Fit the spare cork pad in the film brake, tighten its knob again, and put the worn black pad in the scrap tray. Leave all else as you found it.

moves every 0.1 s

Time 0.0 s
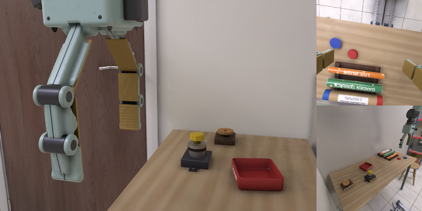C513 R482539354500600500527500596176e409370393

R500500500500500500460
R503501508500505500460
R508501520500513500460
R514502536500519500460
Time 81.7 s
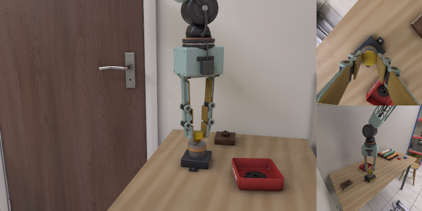C513 R528571477500600500595500530040e448401463

R500501500500540500500
R500501500500540500500
R500501500500541500500
R500501500500541500500
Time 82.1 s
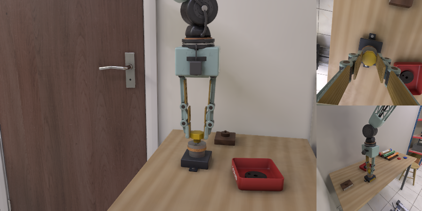C513 R528571477500600500596500471040e448401463

R500501500500540500500
R500501500500540500500
R500501500500541500500
R500501500500541500500
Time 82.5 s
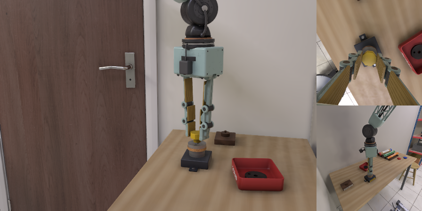C513 R528571477500600500562500421040e448401463

R500500500500533500500
R500500500500517499500
hold
R500500500500500500500
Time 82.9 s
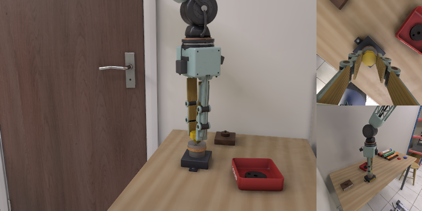C513 R528572477501600500535500406040e448401463

hold
hold
R500500500500500500511
hold
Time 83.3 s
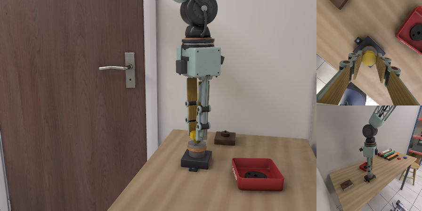C513 R528572477500600500535500406040e448401463

hold
hold
hold
hold
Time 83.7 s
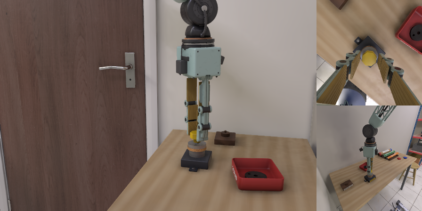C513 R528572477500600500535500406051e448401463

R500500500500492500500
R500500500500476500500
R500500500500464500500
R500500500500460500500
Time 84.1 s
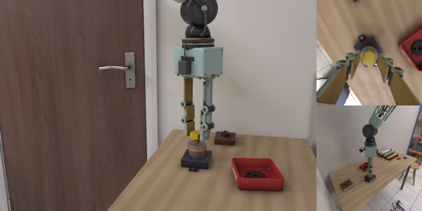C513 R528572477500600500568500426051e448401463

R500500500500460500500
R500500500500460500500
R500500500500460500500
R500500500500459500500
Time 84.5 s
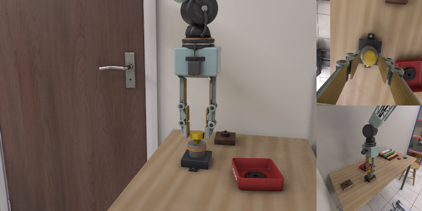C513 R528571477500600500595500470051e448401463

R500500500500459500500
R500500500500460500500
R500500500500460500500
R500500500500460500500
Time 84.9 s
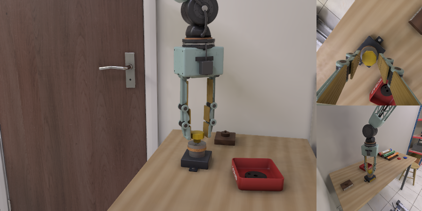C513 R528571477500600501593500537051e448401463

R500500500500460500500
R500500500500460500500
R500500500500460500500
R500500500500460500500
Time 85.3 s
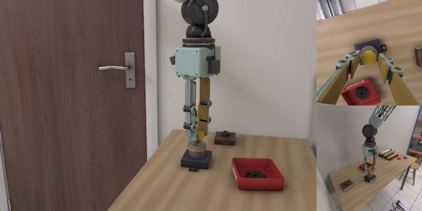C513 R528571477500600501555500583051e448401463

R500500500500459500500
R500500500500458500500
R500500500500458500500
R500500500500458500500
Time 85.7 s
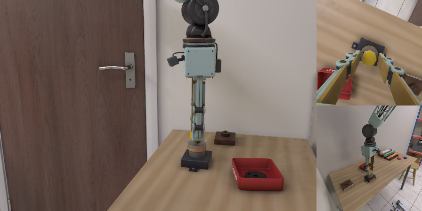C513 R528571477499600500496500600051e448401463

R500500500500458500500
R500500500500458500500
R500500500500459500500
R500500500500459500500
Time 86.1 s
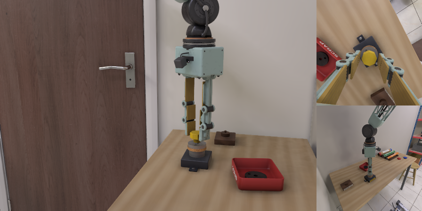C513 R528571477499600500439500579051e448401463

R500500500500458500500
R500500500500458500500
R500500500500458500500
R500500500500458500500
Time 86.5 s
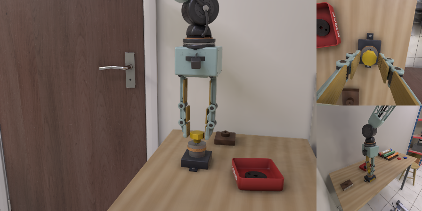C513 R528571477499600500404499527051e448401463

R500500500500458500500
R500500500500459500500
R500500500500460500500
R500500500500460500500
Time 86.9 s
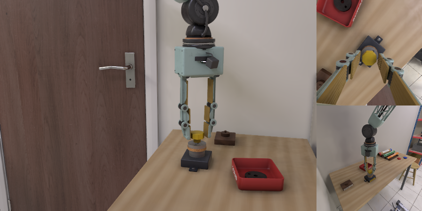C513 R528571477500600499406499467051e448401464

R500500500500460500500
R500500500500460500500
R500500500500460500500
R500500500500459500500
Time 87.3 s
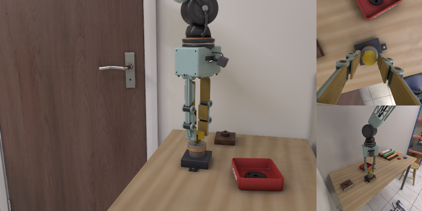C513 R528571477500600499441499419051e448401464

R500500500500469500500
R500500500500485500500
hold
hold
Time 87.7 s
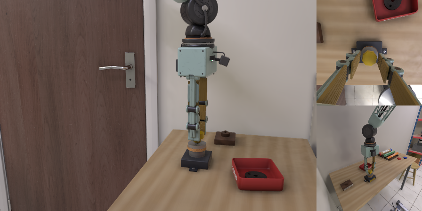C513 R528571477500600499460499409051e448401464

R500500500500501500480
hold
hold
R500500500
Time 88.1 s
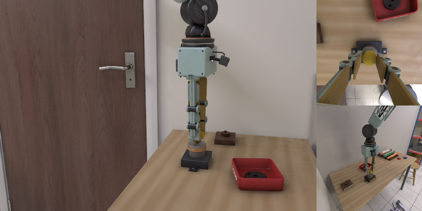C513 R528571477500600499459499409041e448401464

hold
hold
hold
hold
R500500500500516500500
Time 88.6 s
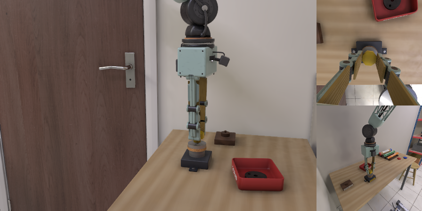C513 R528571477500600499457499410040e448401464

R500500500500533500500
R500500500500540500500
R500500500500540500500
R500500500500541500500
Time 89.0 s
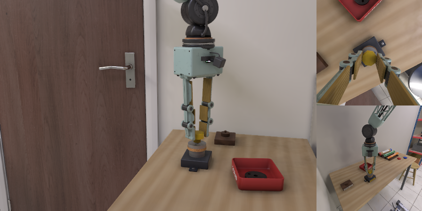C513 R528571477500600499418499443040e448401464

R500500500500541500500
R500500500500540500500
R500500500500540500500
R500500500500541500500
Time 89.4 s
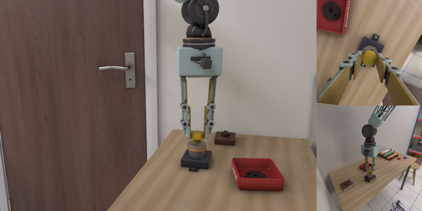C513 R528572477499600500400499507040e448401463

R500500500500542500500
R500500500500542500500
R500500500500542500500
R500500500500542500500
